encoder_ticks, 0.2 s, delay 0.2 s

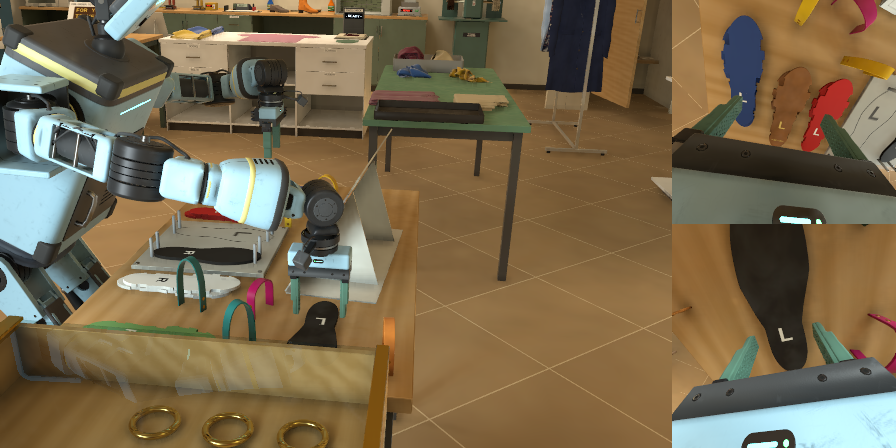R joints 114 37 -103 59 -84 76 -68, 636 -343 40, 0 1 -100, -100 0 0, 76. L joints 83 69 -45 125 88 -107 51, 402 345 160, 1 -1 -100, 1 -100 1, 110. Torso joints 406. Base. Camera 792 -1459 636, -11 93 -35, 99 12 2
3346,2465,873,2719,1096,2915,1274,76,2992,2832,1537,3465,3047,835,2634,110,406,0,0,2048

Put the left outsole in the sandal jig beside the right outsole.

3318,2455,873,2698,1089,2890,1266,76,2992,2832,1537,3465,3047,835,2633,110,406,0,0,2048
